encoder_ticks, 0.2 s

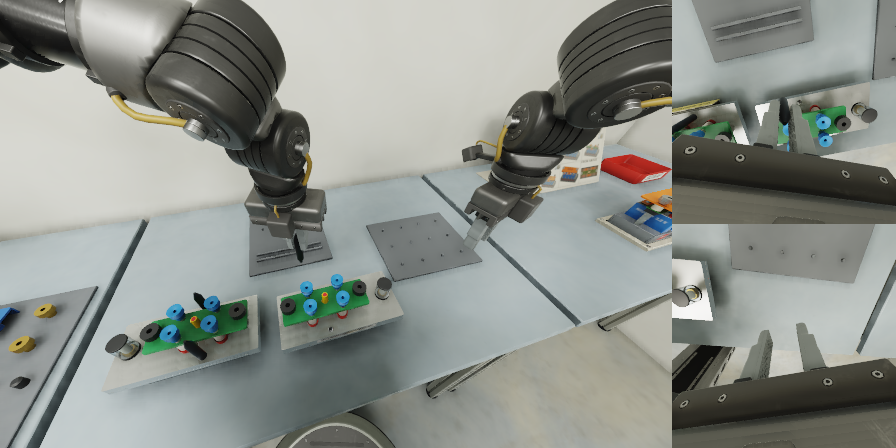R joints 139 36 -120 123 -70 33 -42, 431 -259 1043, 0 0 -100, 57 -82 0, 30. L joints 131 14 -101 124 -68 24 15, 414 79 1042, 16 -2 -99, -14 -99 0, 13. Torso joints 650. Base. Head 1 43. Camera 133 2 1352, 73 1 -68, 2 -100 0
3626,2459,684,3451,1250,2418,1567,30,3540,2204,901,3462,1269,2316,2214,13,650,0,0,2048,2061,2537

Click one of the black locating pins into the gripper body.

3626,2460,684,3452,1250,2418,1568,30,3568,2138,969,3501,1275,2358,2443,0,650,0,0,2048,2059,2537
